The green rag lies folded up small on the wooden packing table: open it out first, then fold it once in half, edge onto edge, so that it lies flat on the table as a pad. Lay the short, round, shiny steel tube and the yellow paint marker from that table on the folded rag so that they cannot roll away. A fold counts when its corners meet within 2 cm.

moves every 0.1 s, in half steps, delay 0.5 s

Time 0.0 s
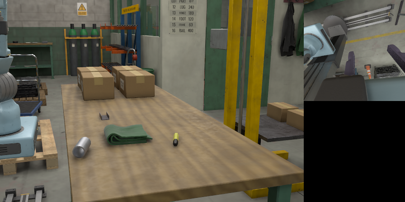C512 R395521474500600500527500404072e369455550

hold
R512506503500496500500
R531514510500492500495
R555524518500484500500
R574532525500478500497
R588538528500476500500
R594540529500474500497
R592542529500474500500
R592542529500474500496
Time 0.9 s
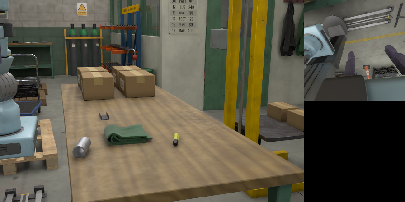C512 R400523475500600500531500405067e370455550

R592540529500474500500
R595540531500474498497
R597542531500474498500
R594540529500474500497e564528503
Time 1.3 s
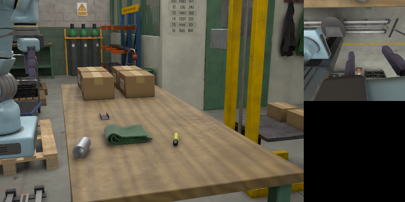C512 R422533482500600501551501414061e382457549

R592540529500474500500e565532505
R592540529500474498496
R592542529500474498500
R590540529500474500497
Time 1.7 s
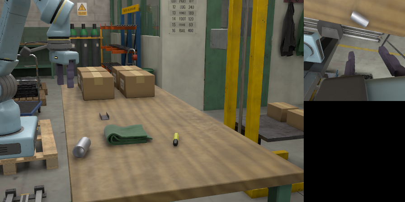C512 R442542489500600501567501426054e395462549

R592540529500474500500
R592540529500474498497
R594542529500474498500
R592540529500474500496e562556501
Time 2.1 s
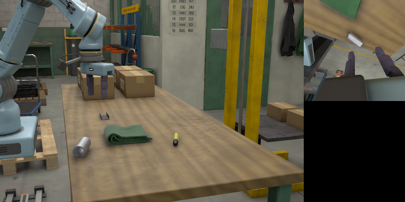C512 R460550495500600500579500439046e406468549

R594542529500474500500
R594542529500474498497
R590540525500474498500
R592540527500474500500
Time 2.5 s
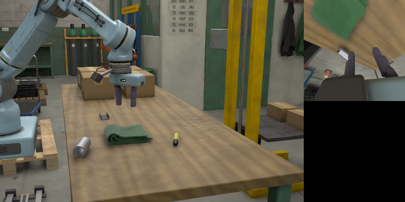C512 R483560502500600500591500458040e422480548

R580536524498478500500
R559526518500484498500
R535514511500490498500
hold
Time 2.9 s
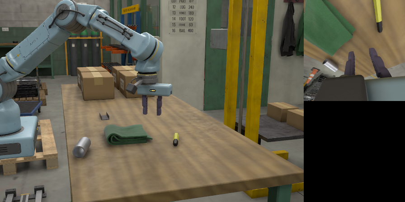C512 R500568508500600500597500474033e432490548

hold
hold
hold
R500502500
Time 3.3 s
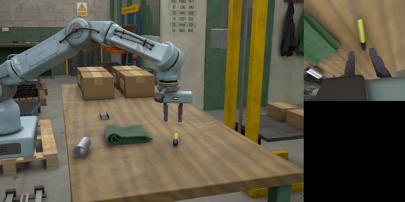C512 R516575513500600500599500489033e443507545

R504518500
R506540502
R506558502
R504564502
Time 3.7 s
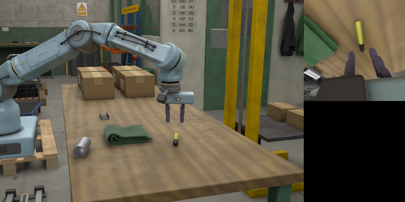C512 R516575513500600500599500490033e443507545

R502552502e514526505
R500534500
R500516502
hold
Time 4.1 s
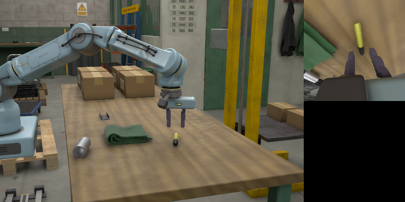C512 R517582513500600500599500490033e445511545

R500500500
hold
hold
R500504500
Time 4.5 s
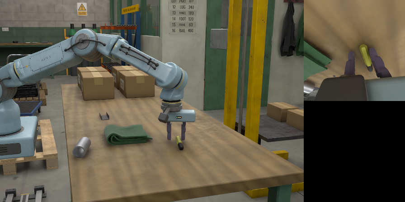C512 R518591513500600500599500490033e447515546

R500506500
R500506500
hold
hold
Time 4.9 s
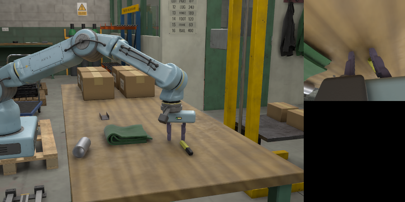C512 R518591513500600500599500490033e447515546

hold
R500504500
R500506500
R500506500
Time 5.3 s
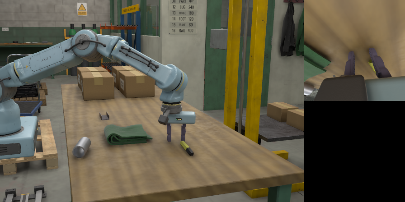C512 R518592513500600500599500490033e447515546

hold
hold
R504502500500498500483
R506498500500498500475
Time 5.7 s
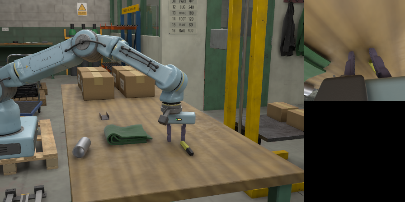C512 R518592513500600500599500490033e447515546

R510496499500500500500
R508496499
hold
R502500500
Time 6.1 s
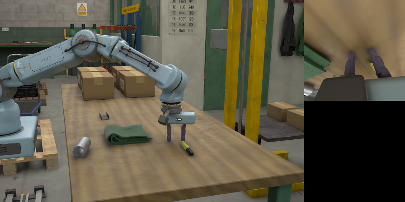C512 R518592513500600500600500490033e447515545

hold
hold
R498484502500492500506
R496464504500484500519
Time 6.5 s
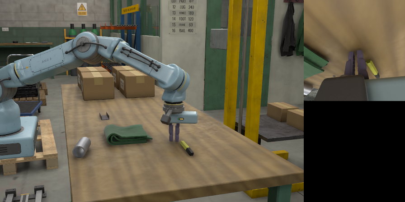C512 R519591513500600500600500490006e447517545

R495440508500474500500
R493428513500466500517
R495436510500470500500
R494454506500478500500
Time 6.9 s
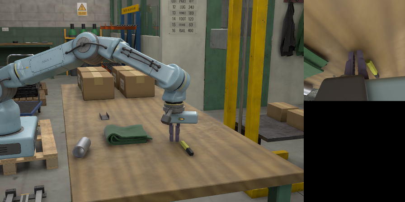C512 R519590513500600500600500492007e447517545

R498480502
hold
R500500500500500502500
hold
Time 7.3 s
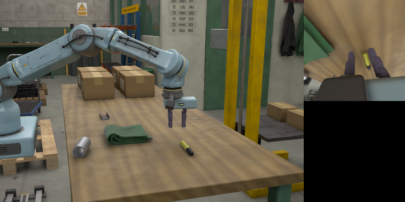C512 R518576516500600500599500514032e444509545

R500500500
B500499500
B500491500
B500476500
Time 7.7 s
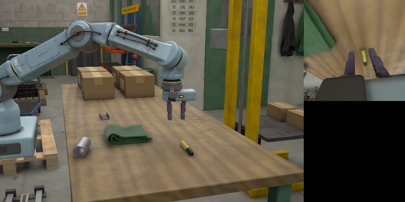C512 R518574516500600500598500518032e443507545

B500461500
B500452500
B500454501
B500463501
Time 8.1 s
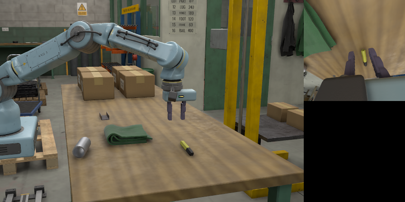C512 R518574516500600500598500518032e443508545

B500478500
hold
hold
hold
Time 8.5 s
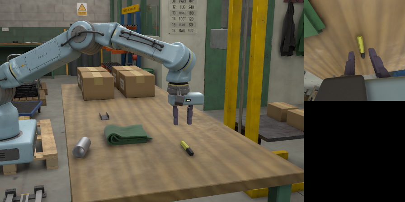C512 R523574497500600500598500518032e448508526

hold
hold
hold
R500522500500498500500
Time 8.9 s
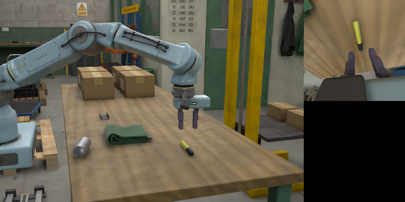C512 R525574492500600500598500518032e450508521

R502546502500496500500
R502566502500496500500
R502572504500496500500
R500558502
